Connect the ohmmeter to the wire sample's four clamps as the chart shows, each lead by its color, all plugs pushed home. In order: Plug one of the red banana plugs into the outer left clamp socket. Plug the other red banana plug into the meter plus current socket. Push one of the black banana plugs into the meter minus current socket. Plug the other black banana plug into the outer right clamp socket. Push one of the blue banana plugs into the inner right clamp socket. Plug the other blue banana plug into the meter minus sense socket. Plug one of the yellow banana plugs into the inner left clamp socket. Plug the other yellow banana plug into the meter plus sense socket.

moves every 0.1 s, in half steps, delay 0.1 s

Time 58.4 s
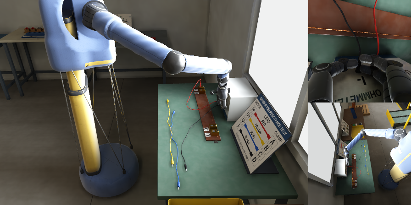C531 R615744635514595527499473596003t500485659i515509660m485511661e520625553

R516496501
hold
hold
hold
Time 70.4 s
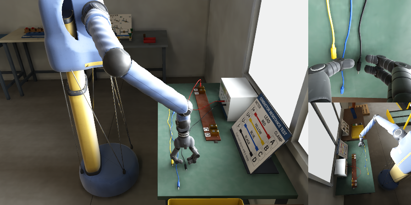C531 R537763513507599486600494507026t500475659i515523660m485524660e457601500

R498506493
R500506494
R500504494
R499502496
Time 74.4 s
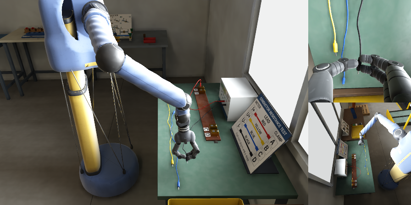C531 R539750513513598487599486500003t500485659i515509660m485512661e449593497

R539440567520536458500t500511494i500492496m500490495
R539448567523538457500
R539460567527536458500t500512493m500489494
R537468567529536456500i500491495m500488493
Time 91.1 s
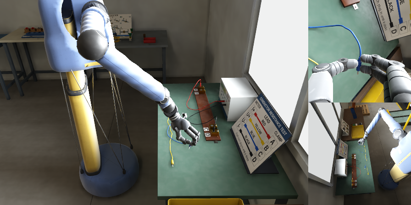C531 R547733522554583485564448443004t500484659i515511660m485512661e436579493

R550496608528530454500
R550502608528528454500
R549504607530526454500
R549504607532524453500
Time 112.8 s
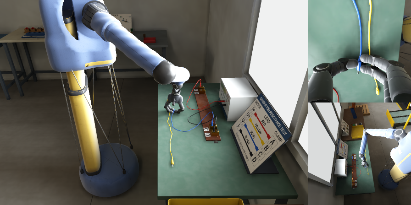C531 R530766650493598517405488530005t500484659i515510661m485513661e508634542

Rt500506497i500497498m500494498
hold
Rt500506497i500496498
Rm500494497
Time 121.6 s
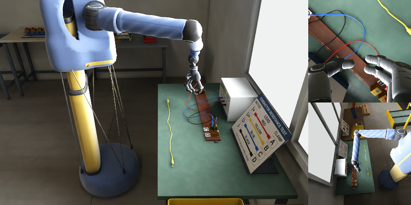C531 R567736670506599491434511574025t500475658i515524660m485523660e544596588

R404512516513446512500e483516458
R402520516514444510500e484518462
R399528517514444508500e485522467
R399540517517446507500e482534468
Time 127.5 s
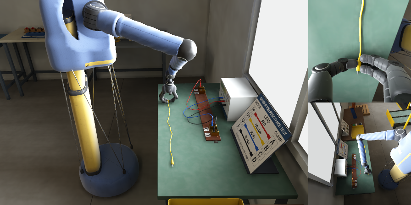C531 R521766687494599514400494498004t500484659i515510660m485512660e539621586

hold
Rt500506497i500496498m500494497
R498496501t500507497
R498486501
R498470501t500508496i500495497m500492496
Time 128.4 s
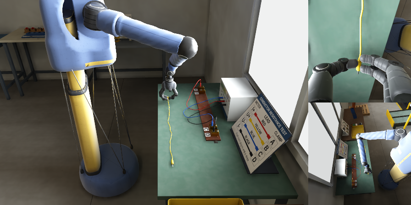C531 R521758687494599514400495498003t500485659i515510660m485512661e539616583

R524452511504550493500t500510494
R527456514507556491500
R527462514509560492500t500511493i500492496m500489494
R525466513512560493500e486504475
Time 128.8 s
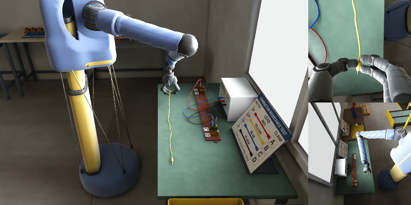C531 R526747689505598518405499531003t500485659i515509660m485512661e538613579

R527468514515558492500t500512493e486504475
R527470514515558492500t500513492i500491495m500488493e488508476
R525472513518558495500e484512475
R525474513520556495500
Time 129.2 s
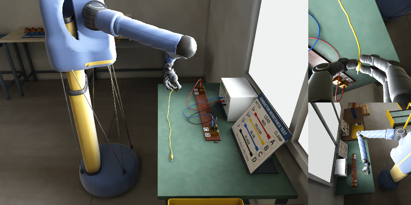C531 R532740692518596522427498568003t500485659i515509660m485512661e536613575

R527476514523556494500
R527478514524556494500
R526482511526554497500
R527484514528554497500e479524473
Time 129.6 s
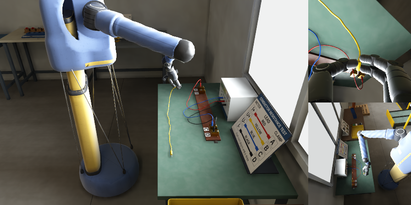C531 R539736694531591527461487591003t500485659i515509660m485512661e533618570

R527486514528552496500
R527486514530552496500
R526490511534552497500
R525492513536550498500e465540463
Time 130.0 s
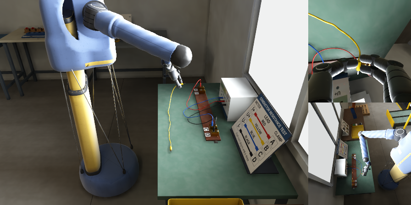C531 R546733697543585530497468595003t500485659i515509660m485512661e529624566

R525494513538548498500e464540467
R527496514540546499500e461542468
R527498514540546499500e461546468
R527498514542544499500e463544475
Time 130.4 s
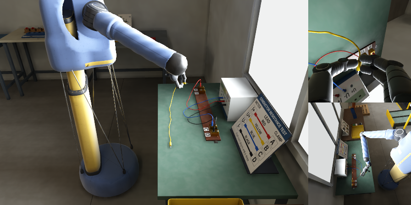C531 R552732699555577534530445578003t500485659i515509660m485511661e522632561

R525500513544542500500e466542480
R527498514546540500500e468542487
R527498514548540501500e473544494
R527500514550538500500e475546501
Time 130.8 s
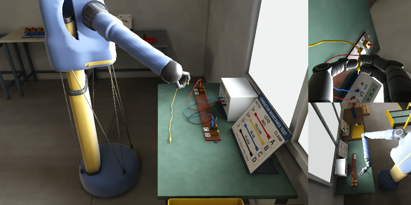C531 R559732702565567536551427545003t500485659i515509660m485512661e516642558

R527500514550536500500e475550507
R527500514550534500500e476552512
R527500516552532500500e475556516
R527500514552532500500e472558517
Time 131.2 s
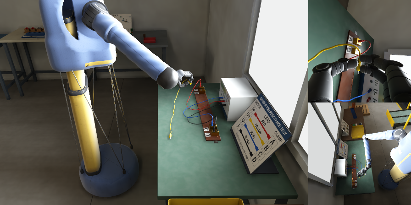C531 R565732705573556539560420502003t500485659i515509660m485511661e511651559

R527498514553530503500e472556519
R527498516553528503500e473554521
R527500514556526501500e473554523
R527500514556524501500e473552523
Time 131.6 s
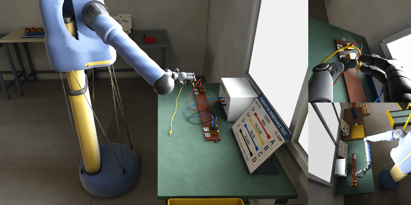C531 R572732707580543541558430459003t500485659i515509660m485512661e506663563

R529500516558522502500e472550525
R531502517557520504500e473548528
R531504517557518504500e473548530
R531508515557516504500e476546533
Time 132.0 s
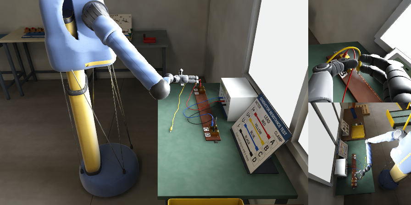C531 R579732710586529542551457426003t500485659i515509660m485512661e501673569

R534512518555514503500e479544538
R536520519549510503500e482542541
R532530518531506501500e489532538
R529534516513502499500e498522535
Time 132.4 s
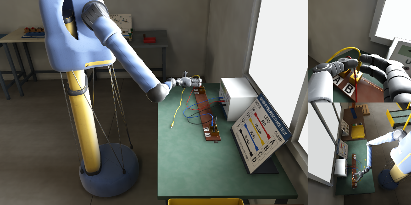C531 R586735713589516542544492411003t500485659i515509660m485512661e496682576

R519528514e501512525
R510518507e502506515
R503506505
R501502504
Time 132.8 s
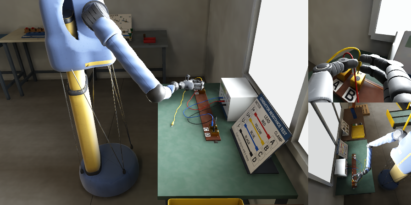C531 R591741715590513542543497410003t500485659i515509660m485512661e496685581

hold
hold
hold
R496500501
R496504501
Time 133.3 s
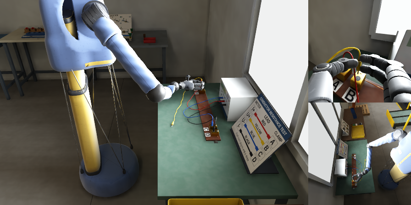C531 R592742716590513542543497410003t500485659i515509660m485512661e496685582

R496508501
R496508501
R496508499
R496508499
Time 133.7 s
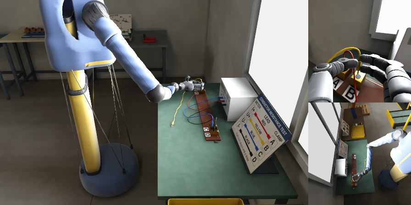C531 R591743716590513543543497410003t500485659i515509660m485512661e495686582

R500506500
R501504502
R503504503
R503504505
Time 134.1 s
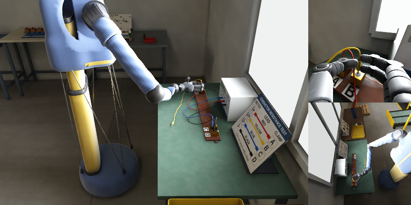C531 R592745716590513542543496410003t500485659i515509660m485512661e495687583

R503504503
R499504502
R496504501e503500505
R496504501e503500505
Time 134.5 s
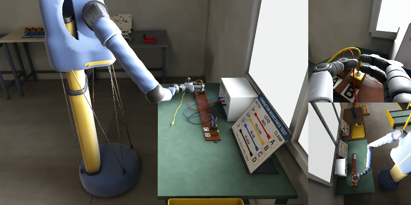C531 R592747716590513542543496410003t500485659i515509660m485512661e495687584

R498504501e501500504
Re499502502
hold
hold
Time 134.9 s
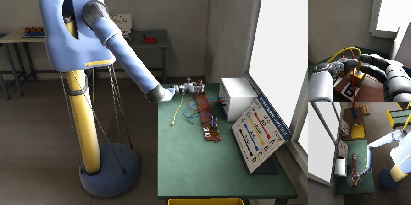C531 R592748716590513542543496410003t500485659i515509660m485512661e495687585

hold
R498504501
R498510501
R498512501
R498512501
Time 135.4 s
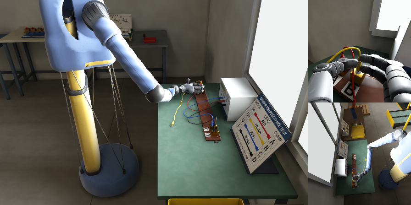C531 R592749716590513543543497410003t500485659i515509660m485512661e495688585

R496514501500502500500
R498516501
R498516501
R498514501
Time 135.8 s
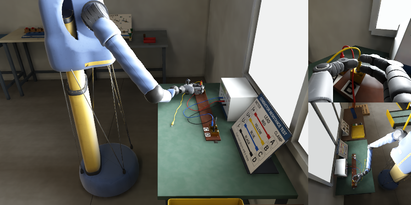C531 R592751716590513542543497410003t500485659i515509660m485512661e494689586

hold
hold
R498504501
R498498501e507494496
R498496501
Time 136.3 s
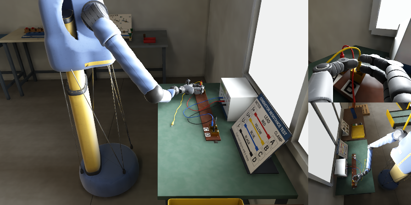C531 R592751716590513542543497410003t500485659i515509660m485512661e494689586

R498494501
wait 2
R498496501t500512492i500492495m500489494
Rt500504497i500501498m500497497
Rt500495500i500510500m500507499
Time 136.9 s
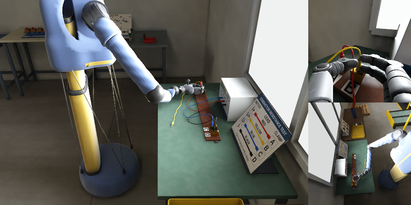C531 R592751716590513542543497410003t500485659i515509660m485512661e494689586

Rt500491501i500511500m500510499
R496498501t500490501i500512501m500511499
Rt500494499i500506500m500506500
Rt500497499i500503501
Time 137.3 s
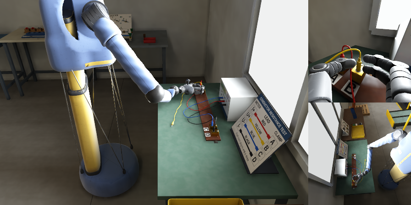C531 R592750716590513542542497410019t500477660i515519660m485520660e494689586

Rm500500501
Rt500499500
hold
R496496501t500499500i500501500m500501500
R483492495496500505500
R465488486495500511500
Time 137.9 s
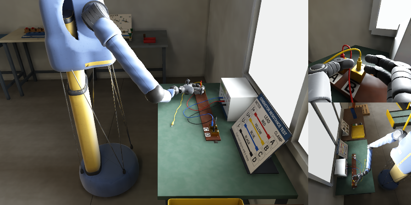C531 R592751716590513542543497410025t500475658i515523660m485522660e494689586

R443478475491500518500e496472441
R425472464487500523500t500501501e497460424
R413466455484498529500e494450413
R408466445476496533500t500501500e494442405
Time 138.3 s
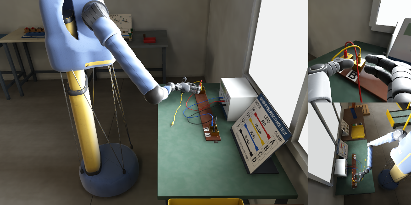C531 R581747710588526540543496410026t500474659i515523660m485523660e493684575

R416466430468492531500e500424398
R427468419465488529500e503410395
R444472418464484525500e501404401
R457476423465482519500e500408413
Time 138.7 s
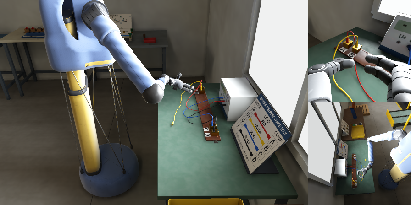C531 R564742696577552536548488413025t500475659i515523660m485523660e492670554

R463480425466480517500e497412422
R466482424468478518500e495416430
R470486431473480515500e496428443
R479490448480484511500
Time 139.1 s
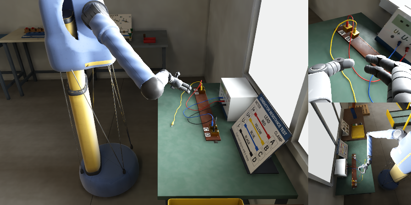C531 R555738680566569531561475425025t500475659i515523660m485523660e492653539

R485496471487490509500
R493496488
R499496496497498503500
hold
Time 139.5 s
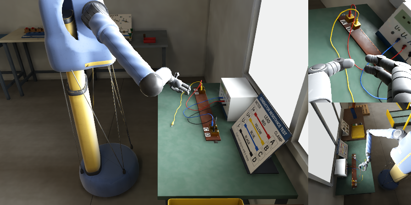C531 R552737672560575528568471433025t500475659i515523660m485523660e491646534

R498498501
hold
hold
R491498487496496501500
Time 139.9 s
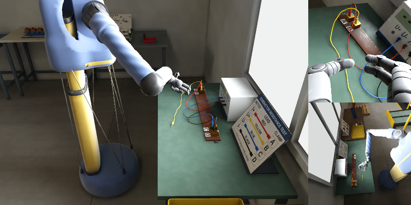C531 R552737672559576528569471433025t500475659i515523660m485523660e491646534

R483496472491492502500
R472494451484488504500
R462494435480482505500
R456494421476478506500e478442454
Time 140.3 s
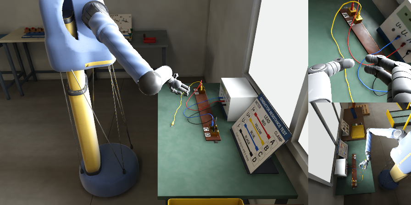C531 R548737664556579526573467440025t500475659i515523660m485523660e490642530

R454496412473476507500e477438456
R456500415472478511500e483444464
R458506420473480515500
R463514433473484521500
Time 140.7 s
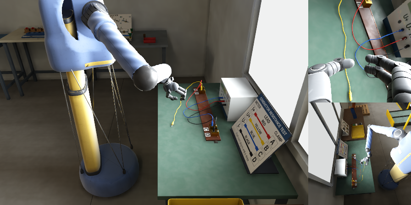C531 R539737646548586520584462460025t500475659i515523660m485523660e485631521

R470522444473490528500
R478526454473494530500
R480530459472498532500
R481532463472500532500
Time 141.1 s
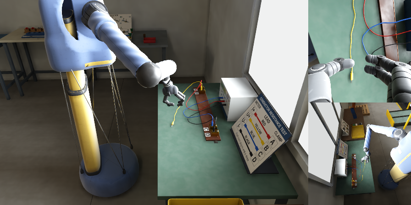C531 R532743633530595507592472472025t500475659i515523660m485523660e489627523

R483534464472500532500e540546551
R484540462475502530500e516570546
R482548462477502529500e507570541
R486550467484500520500e510538530
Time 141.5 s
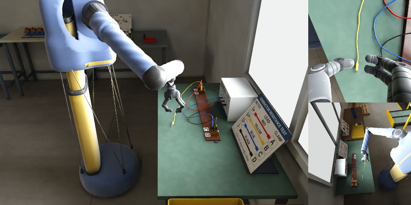C531 R528751624509599491596489475025t500475659i515523660m485523660e495636531

R493546473489500509500e513506514
R495532482e510490503
R496518491e505486495
R497508497e505488497
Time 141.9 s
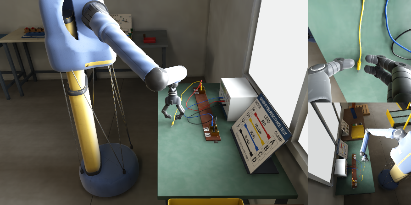C531 R527760619502599485597494476025t500475659i515523660m485523660e498639535

Re507486498
hold
hold
hold
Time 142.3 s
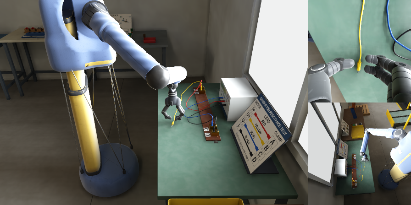C531 R527761619503599485597494476025t500475659i515523660m485523660e499637536

R498498499
R497500497
R497504495502502501500
R497506495
R498506493
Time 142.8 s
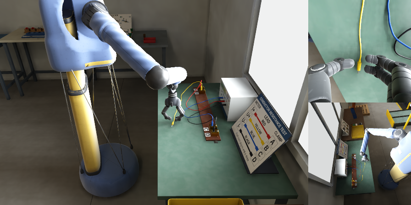C531 R527762617502599485597494475025t500475659i515523660m485523660e498637535

R497504495
R497506495
R497506495
R496506493
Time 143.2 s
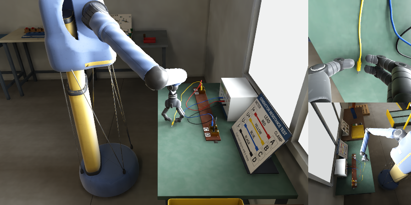C531 R527764616502599485597494475025t500475659i515523660m485523660e497637534

R496504493
R495504495
R497504495
R497504497
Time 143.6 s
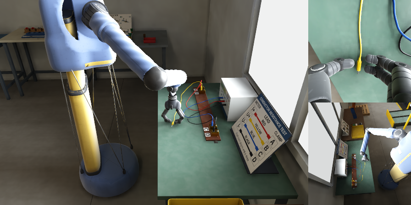C531 R526766614502599485597494475025t500475659i515523660m485523660e496637533

R499502498
R499502498
R497502495
R497502495
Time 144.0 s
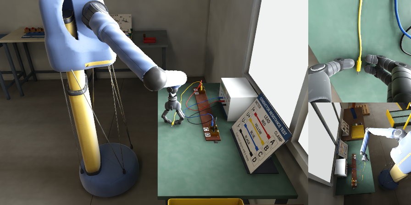C531 R526767614502599486597494475025t500475659i515523660m485523660e496637533

R497496503
Ri500501501
R499496504
hold
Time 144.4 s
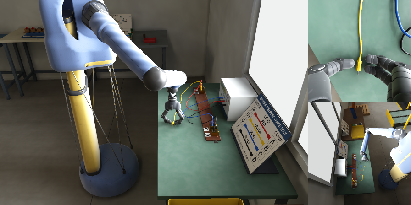C531 R526767614502599486597494475025t500475659i515523660m485523660e495637532

Ri500501500
hold
Rt500505500i500495500m500495500
R498496501i500495500
R498494501i500495500m500495500
Rt500503500i500495500m500495500
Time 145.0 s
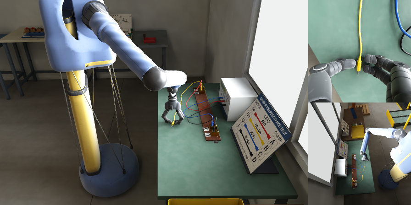C531 R526766614502599485597494475017t500479659i515520660m485519660e495637532

Rt500503500i500495500m500495500
Rt500503500i500495500m500495500
Rt500504500i500495500m500495500
Rt500504500i500495500m500495500
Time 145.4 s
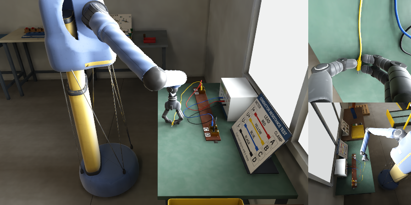C531 R526766614502599485597494475009t500483659i515514660m485514660e495637532

Rt500504500i500495500m500495500
Rt500499500i500495500m500499500
Rt500504497i500496498m500495497
Rt500510494i500493495m500491495
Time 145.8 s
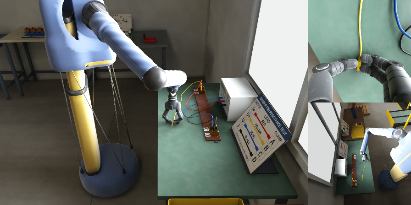C531 R526766614502599485597494475004t500484659i515510661m485511661e495637532

Rt500508495i500495496m500493496
Rt500509496i500495497m500492496
Rt500509495i500495497
Ri500494497
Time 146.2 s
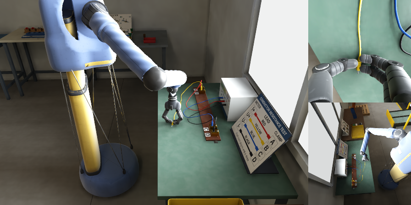C531 R526766614502599485597494475003t500484659i515509660m485511661e495637532

Rt500510494m500491495
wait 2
R498486501t500511494i500493496m500490495
R498470501
R499452502t500512493i500492495m500489494
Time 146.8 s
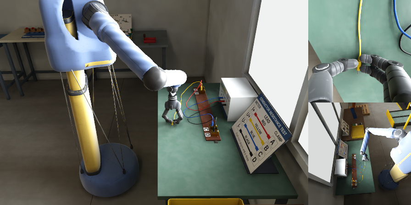C531 R526765613502599485597494475003t500484659i515509660m485512661e495637532

R501440504498498499500e514464494
R514440516498488501500t500513492i500491495m500488493e535456510
R531444530497476503500e543468525
R544452542495466505500e546484534
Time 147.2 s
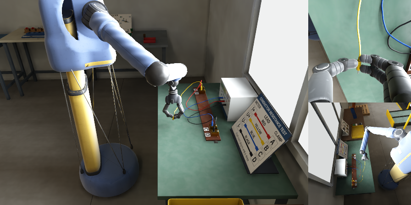C531 R529753615503599485598494481003t500484659i515509660m485512661e499630532

R557458554494454507500e556496553
R571462564492444506500e564496566
R574468569492442506500e570488574
R573474571491442508500e575476580
